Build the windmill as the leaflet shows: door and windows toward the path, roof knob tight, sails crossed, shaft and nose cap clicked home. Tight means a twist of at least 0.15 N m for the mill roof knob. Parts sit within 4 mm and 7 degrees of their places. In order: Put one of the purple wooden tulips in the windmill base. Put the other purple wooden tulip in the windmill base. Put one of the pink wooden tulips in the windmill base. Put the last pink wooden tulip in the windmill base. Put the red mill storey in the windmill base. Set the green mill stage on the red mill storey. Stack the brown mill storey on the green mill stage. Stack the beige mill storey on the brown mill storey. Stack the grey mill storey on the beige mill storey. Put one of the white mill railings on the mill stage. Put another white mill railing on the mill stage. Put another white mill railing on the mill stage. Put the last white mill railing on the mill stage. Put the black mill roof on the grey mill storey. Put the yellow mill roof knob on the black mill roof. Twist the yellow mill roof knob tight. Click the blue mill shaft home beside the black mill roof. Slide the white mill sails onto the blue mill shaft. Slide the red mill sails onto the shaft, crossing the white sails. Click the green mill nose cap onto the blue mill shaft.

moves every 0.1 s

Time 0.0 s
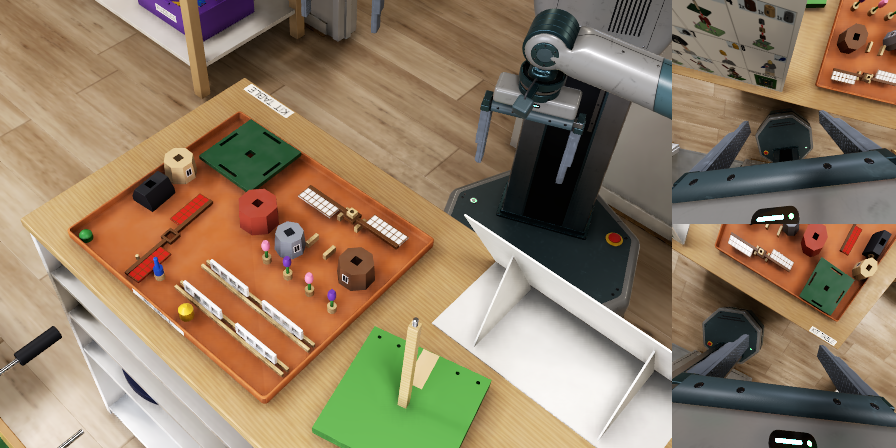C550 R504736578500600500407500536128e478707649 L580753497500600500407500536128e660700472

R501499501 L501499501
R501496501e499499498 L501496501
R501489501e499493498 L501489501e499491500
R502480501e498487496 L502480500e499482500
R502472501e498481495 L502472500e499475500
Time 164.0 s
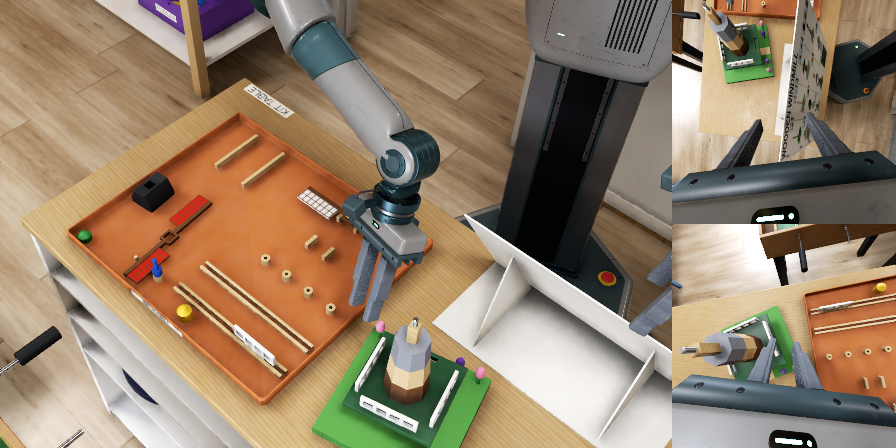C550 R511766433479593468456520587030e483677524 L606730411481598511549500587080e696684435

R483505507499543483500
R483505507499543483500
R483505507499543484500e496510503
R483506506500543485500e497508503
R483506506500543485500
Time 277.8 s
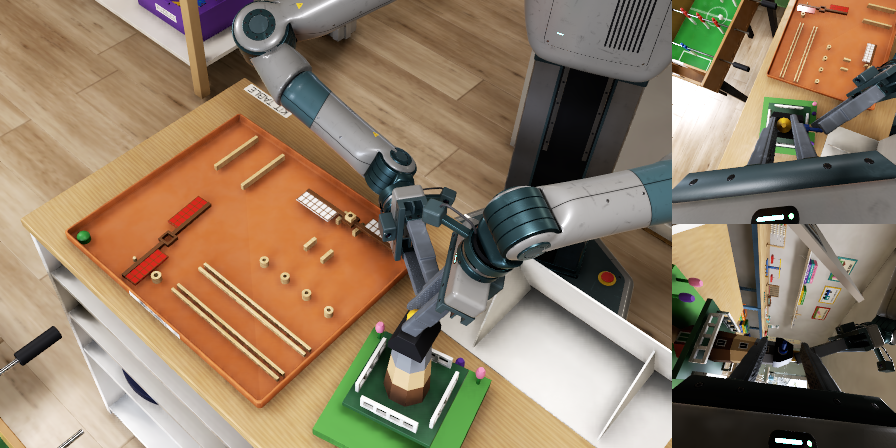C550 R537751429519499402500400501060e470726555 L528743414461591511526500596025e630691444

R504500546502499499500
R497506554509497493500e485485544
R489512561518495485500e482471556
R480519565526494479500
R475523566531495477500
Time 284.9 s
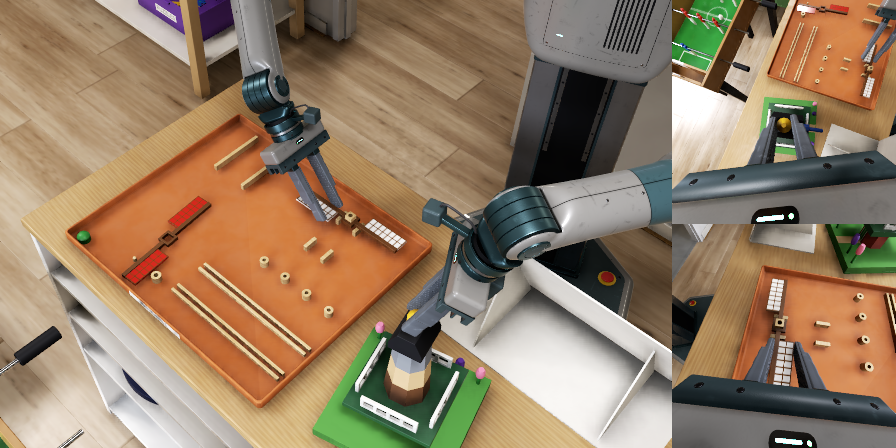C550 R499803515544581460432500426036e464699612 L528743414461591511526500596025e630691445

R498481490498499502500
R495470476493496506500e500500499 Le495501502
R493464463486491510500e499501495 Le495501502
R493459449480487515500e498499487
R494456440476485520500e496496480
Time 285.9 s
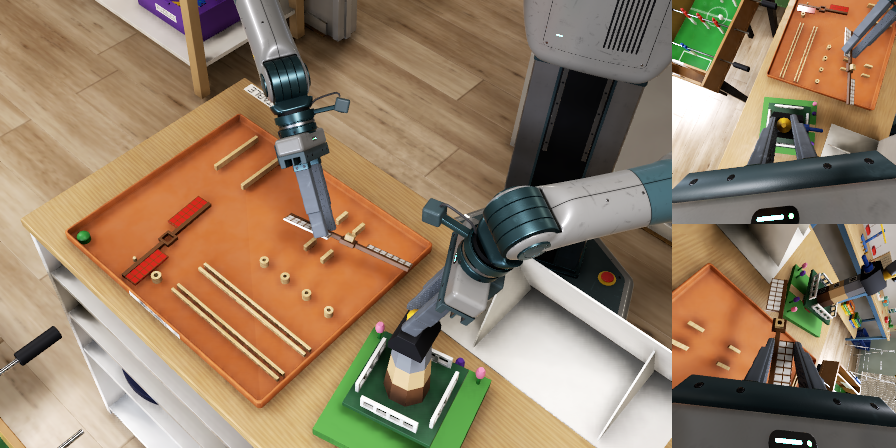C550 R498771475523571434475438425036e462696599 L528743414461591511526500596025e630691445

R531451449480487528500
R537453454481488530500
R543453458481490531500
R549454462482491532500
R553456466484491532500e507499432
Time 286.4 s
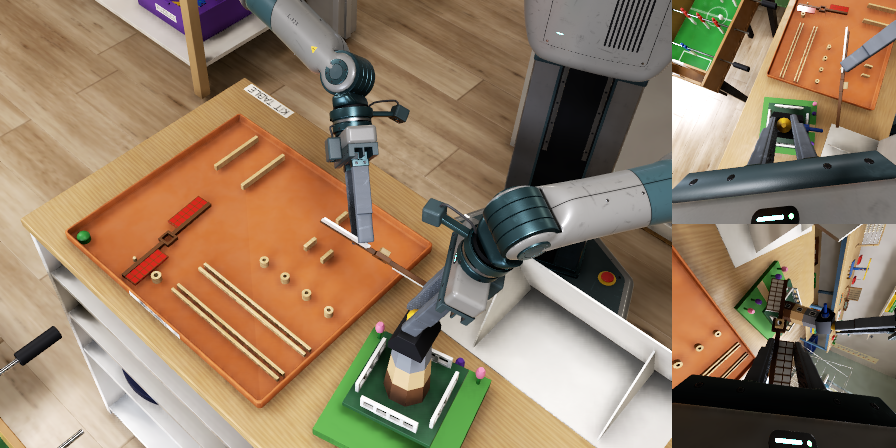C550 R514751455507558419521419445036e461697578 L528743414461591511526500596025e630691444

R553462471486492531500
R550468475488494529500
R544476478491496523500
R537484479493498516500
R526493480496499509500
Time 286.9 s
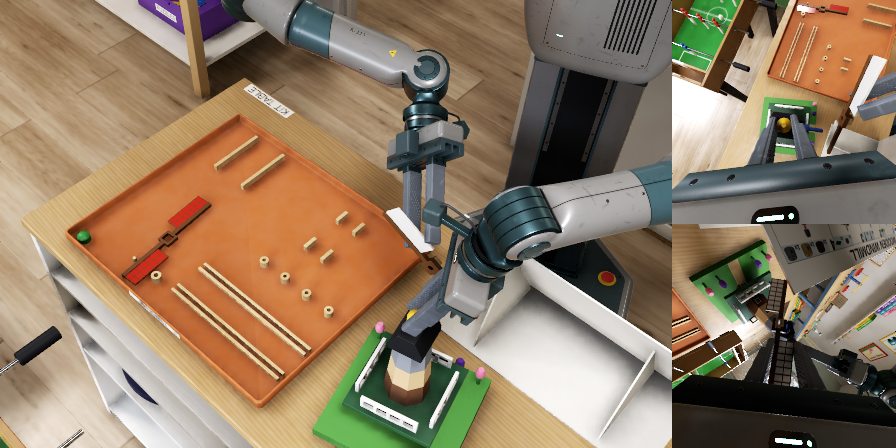C550 R535739443494544410557428461036e468696548 L528743414461591511526500596025e630691445

R515500481
R507503486
R502504491
R500504496
R499504497
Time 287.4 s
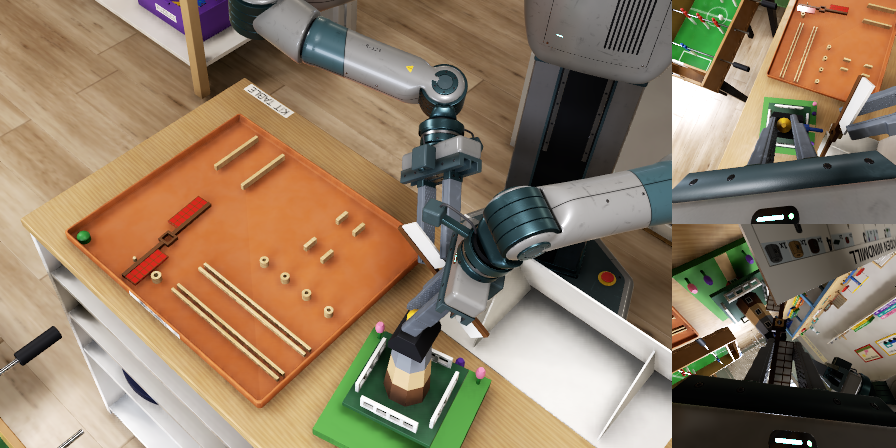C550 R538740437493542410559429462036e471698541 L528743414461591511526500596025e630691445

R500503498
hold
hold
hold
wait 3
R499499498500499501500
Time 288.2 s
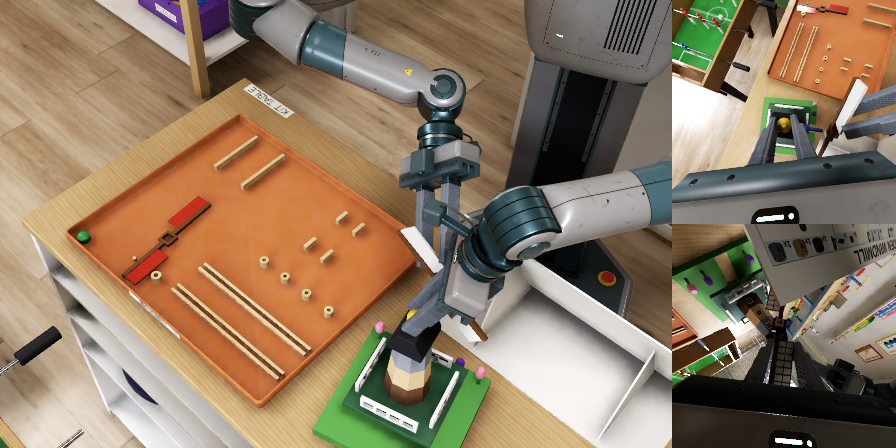C550 R538741436493542410560429462036e471699541 L528743414461591511526500596025e630691445

R497499495e498497502
R497500494499498500500e499496502
R498499495e499497502
R498499495
R498498495
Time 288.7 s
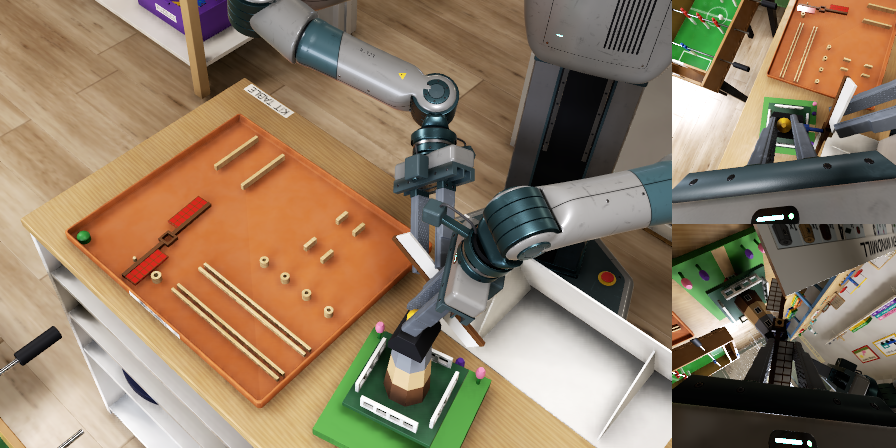C550 R536741433495541409560429464036e471697542 L528743414461591511526500596025e630691445

R498500495
R498499495
hold
R500498499
hold
hold
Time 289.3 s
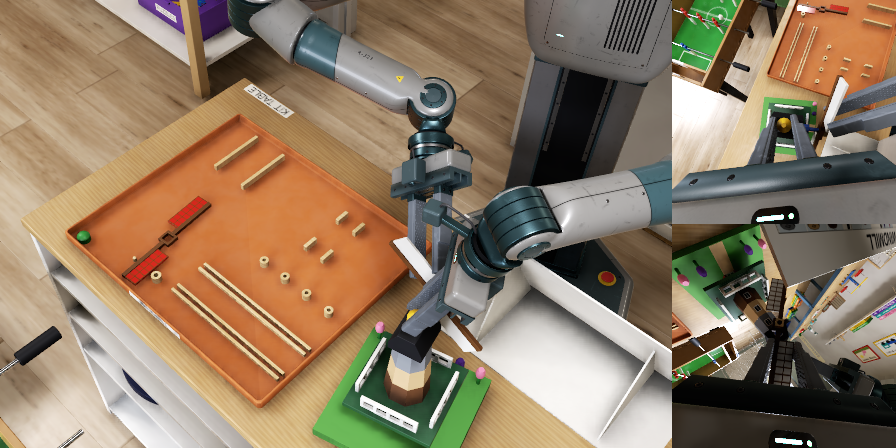C550 R535741431495541409560429464036e471697541 L528743414461591511526500596025e630691445

R498499495
R495499490
R494499488
R495499490
hold
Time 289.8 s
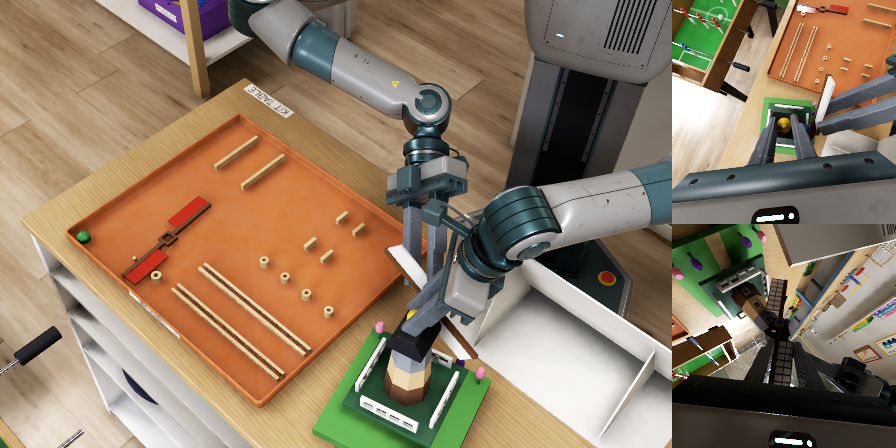C550 R532741427495541409560429464036e471697541 L528743414461591511526500596025e630691445

hold
hold
R501498500500500501515
hold
hold
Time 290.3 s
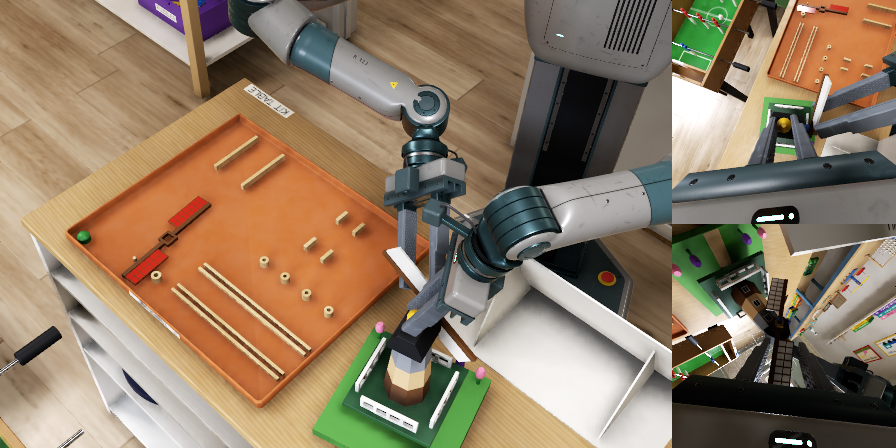C550 R532741427495542409561429464051e471697541 L528743414461591511526500596025e630691445

R502499501500500500500
R502499503500500500510
R505497513
R508494524
R506493534
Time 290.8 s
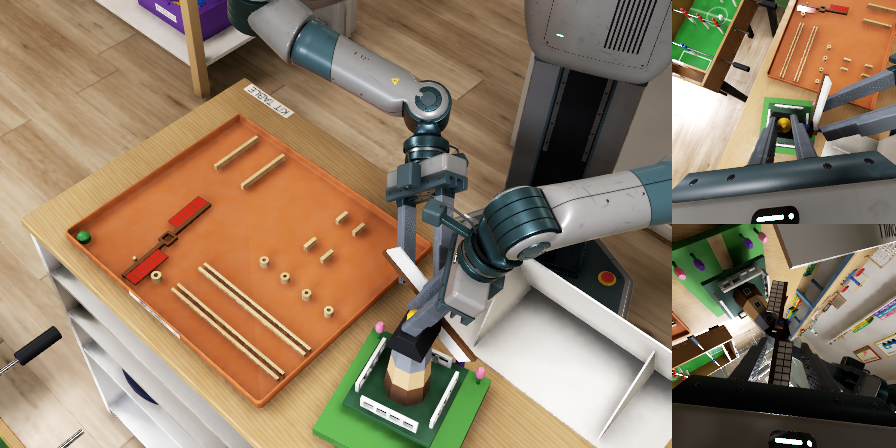C550 R533740430495542409561429464061e470697542 L528743414461591511526500596025e630691445

R499495539500502498500
R482502543501507490500
R466510545502514480500
R451515545503520472500e483512563
R445519544503523468500e486509567
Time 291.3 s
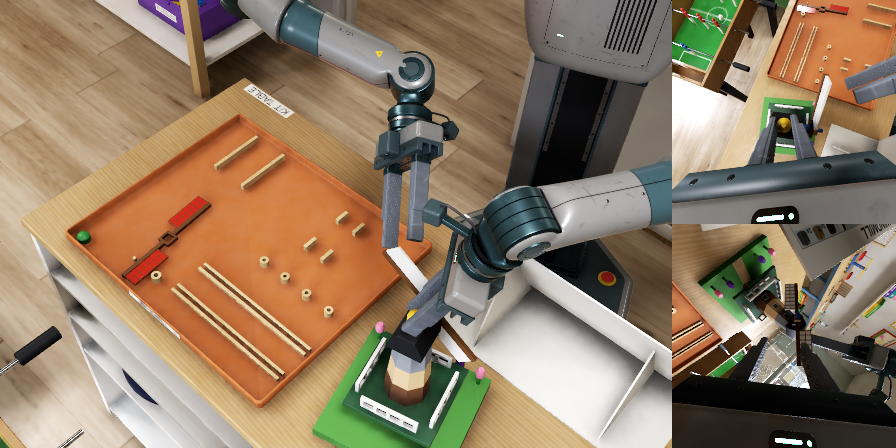C550 R524743449491545411540420455061e464700561 L528743414461591511526500596025e630691445

R442520542502525467500
R441522542501527467500
R441522541500528468500
R440522540499528469500
R440522540499528469500
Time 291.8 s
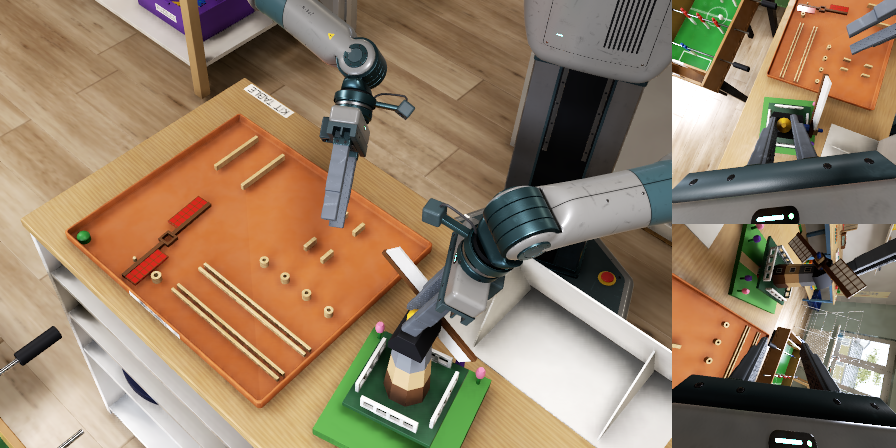C550 R497752467481553417477416451061e462703591 L528743414461591511526500596025e630691445

R440523540498529469500
R440524539497530470500
R440525539496531471500
R440525538495531472500
R440526538495532472500
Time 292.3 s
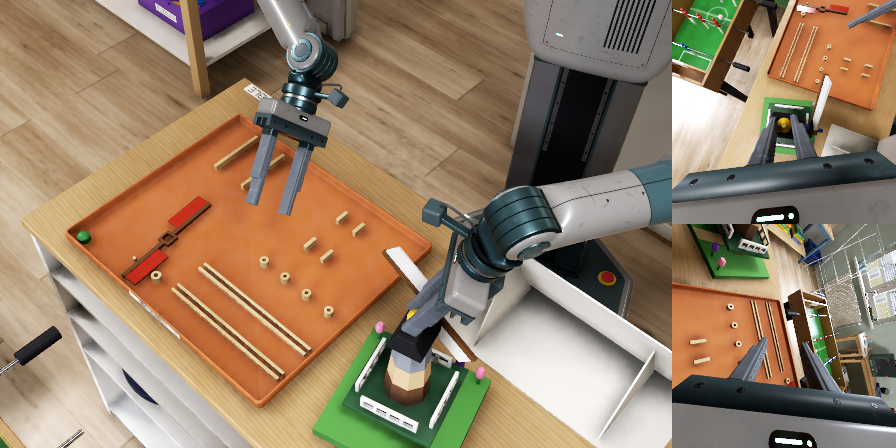C550 R470764484471560426425438479061e465700613 L528743414461591511526500596025e630691445

R441527538494532473500
R441529538493533474500
R442531537492533475500
R443533536492534476500
R446535535491533477500
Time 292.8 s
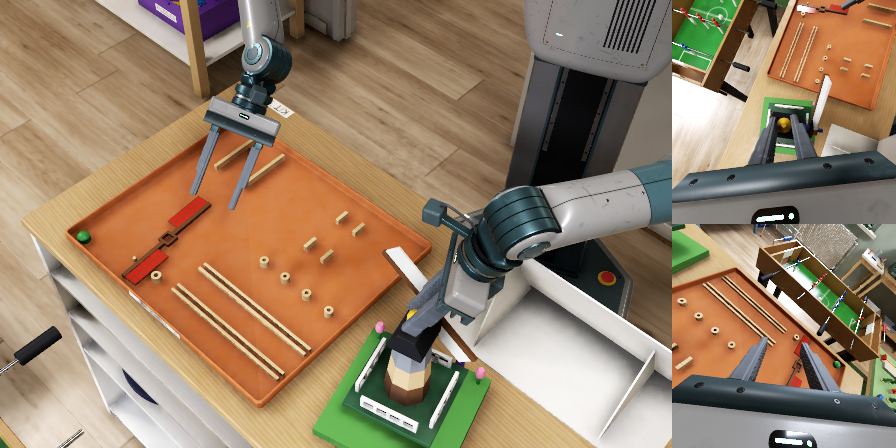C550 R443777500462566435408474528061e467698622 L528743414461591511526500596025e630691445

R451537532491532479500
R460537527492526484500
R470536521495519489500
R481532514497510494500
R489527508
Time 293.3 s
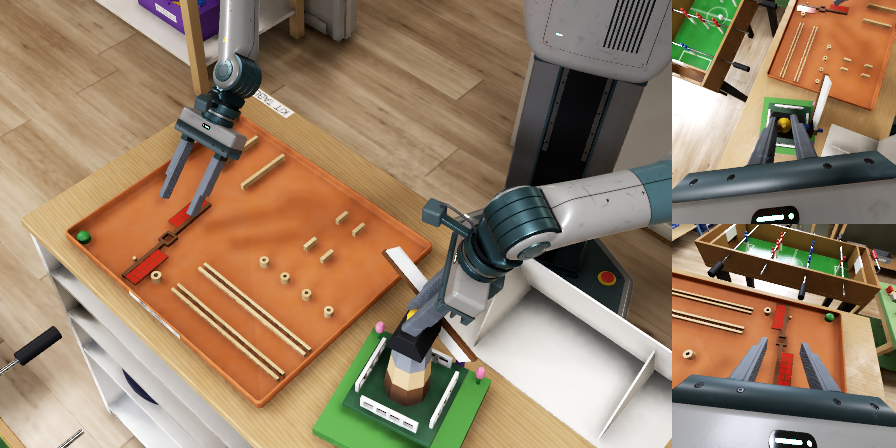C550 R426794511456569443421500561061e467700620 L528743414461591511526500597025e630691444

R496521504
R499514502
R500507502
hold
hold
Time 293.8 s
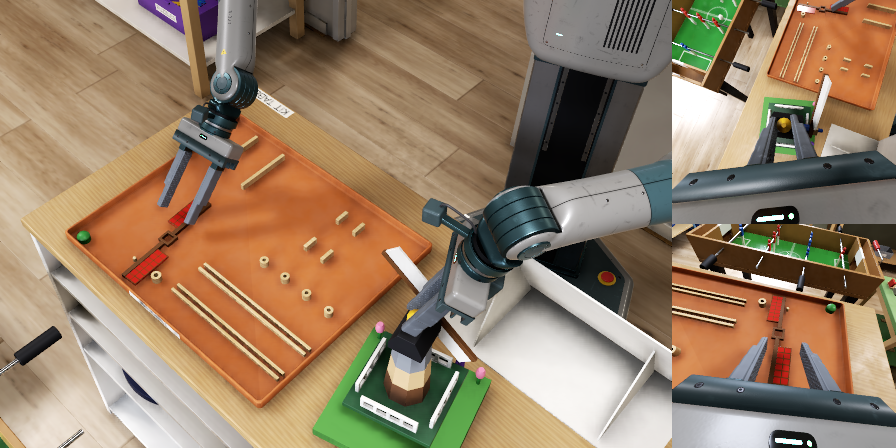C550 R424801512456569443421500562061e466702618 L528743414461591511526500596025e630691444

hold
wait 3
R502505500500501500500
R502510500
R502513500
R501510501500501501500
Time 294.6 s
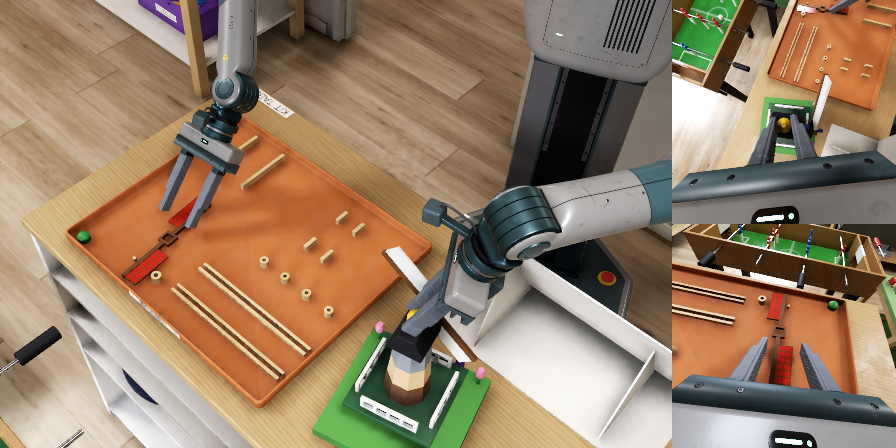C550 R424803512456570444422500562061e466704616 L528743414461591511526500596025e630691445

hold
hold
hold
hold
R501499501500500500460
R501499501500500500460
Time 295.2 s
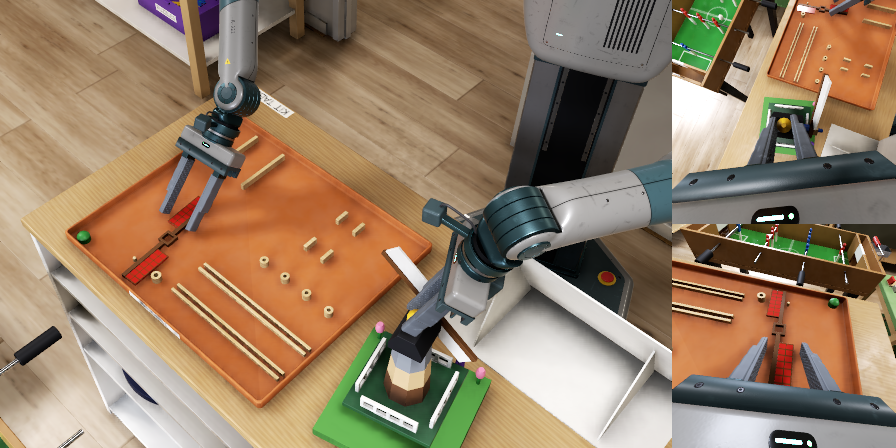C550 R424805512455569444422500563053e466704615 L528743414461591511526500596025e630691445

R501499501500500500460
R501498501500500500490
R501498501500500500490
R501498501500500500490
hold
hold
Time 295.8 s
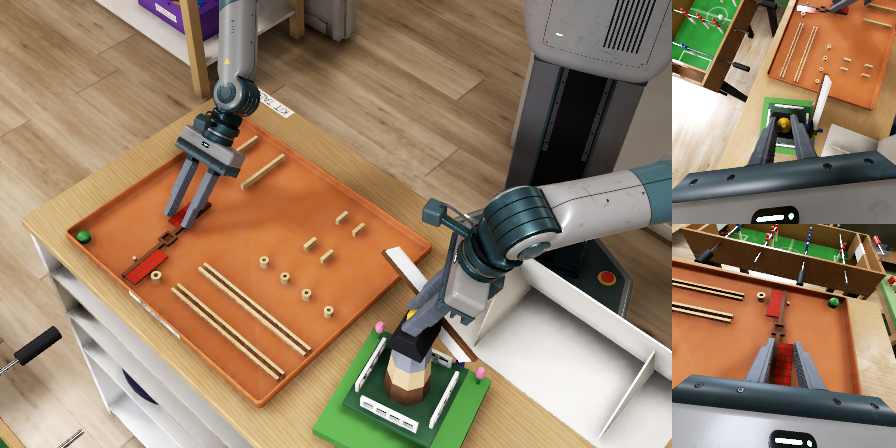C550 R424805512455569444422500563036e466704615 L528743414461591511526500596025e630691445

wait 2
R506490502
R512479503499498501500
R523463497495492506500
R532452488490485511500
R539449478487480515500
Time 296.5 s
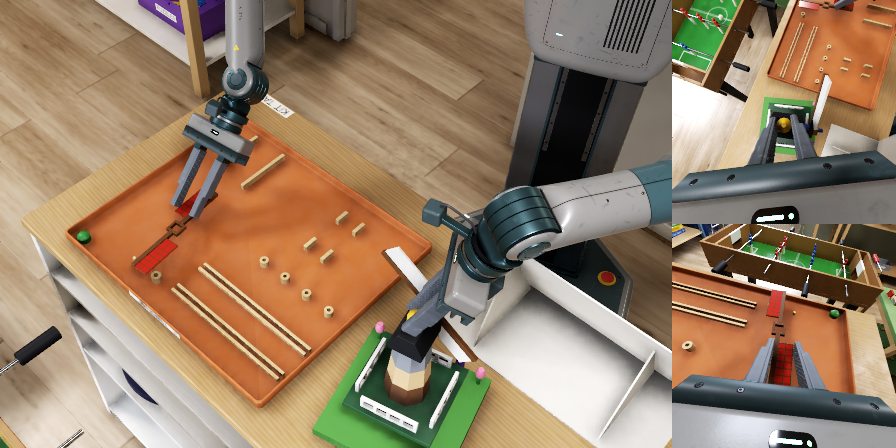C550 R431795511455564437417498556036e467700621 L528743414461591511526500596025e630691445

R541450471485478517500
R544453466484478519500
R549455462482478522500
R555455459480478524500
R560456457478479527500
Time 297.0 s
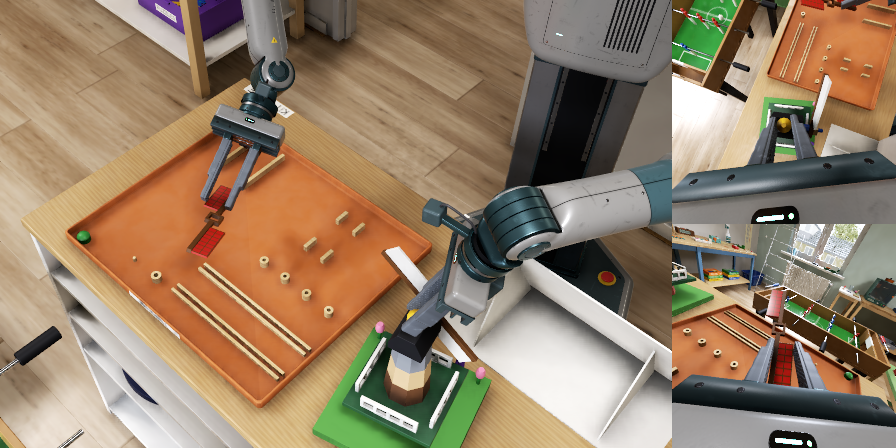C550 R450775496465534412407480529036e468700622 L528743414461591511526500596025e630691445

R565456456476480529500
R569460456475482530500
R571464457474484530500e493540450
R573468459473487530500e495543442
R574471461472489531500
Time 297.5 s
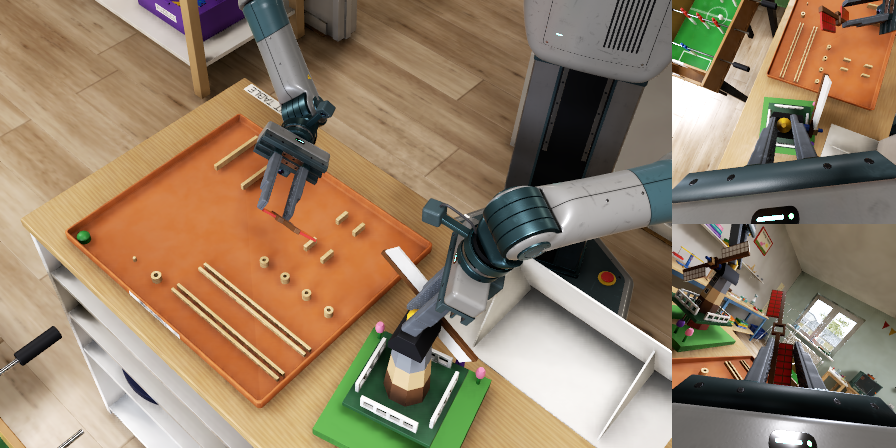C550 R476760478483492402415451518036e465714605 L528743414461591511526500596025e630691445

R575475463471492530500
R576481465472494528500
R576486465477496521500e516549434
R573492465484498514500e519542438
R568496465e521535445
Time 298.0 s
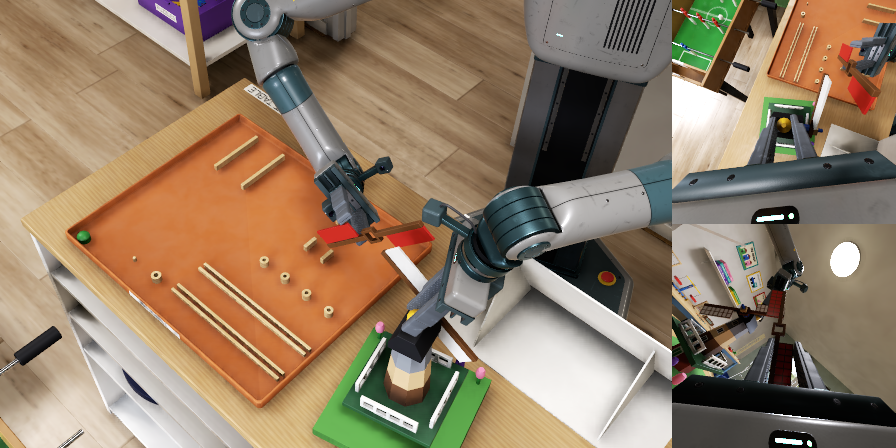C550 R511751460506450413439430536036e469735577 L528743414461591511526500596025e630691445

R561500466e522531452
R552503467e521526458
R541504470e520521462
R528504472
R517504476
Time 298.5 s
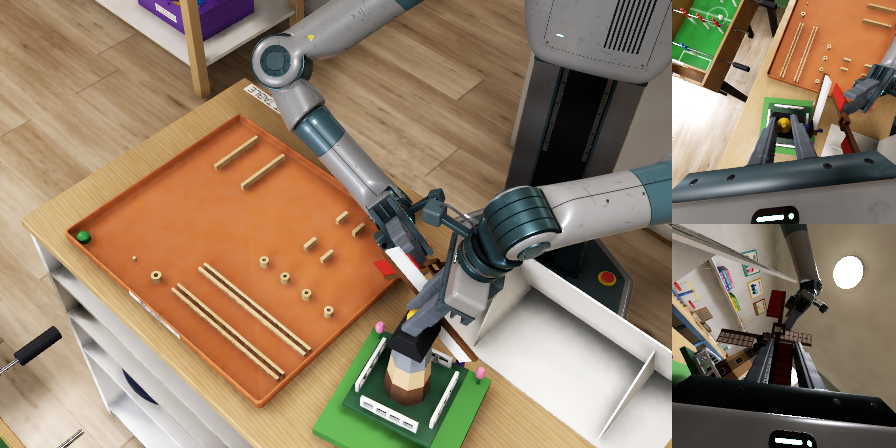C550 R533752445507448415440429538036e478747559 L528743414461591511526500596025e630691445

R508505483
R503505490
R500505494
R500504497
R500503498
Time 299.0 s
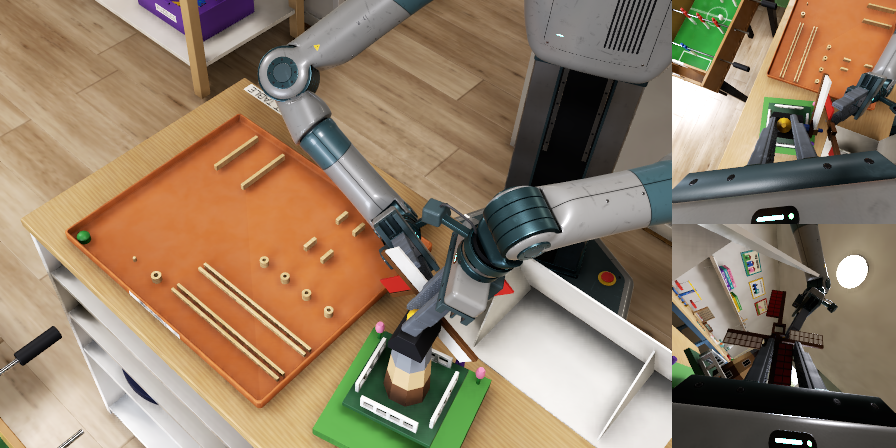C550 R534755439507449415440429537036e481749554 L528743414461591511526500596025e630691445

hold
hold
hold
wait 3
R499498497501500498500
R498498493503501495500
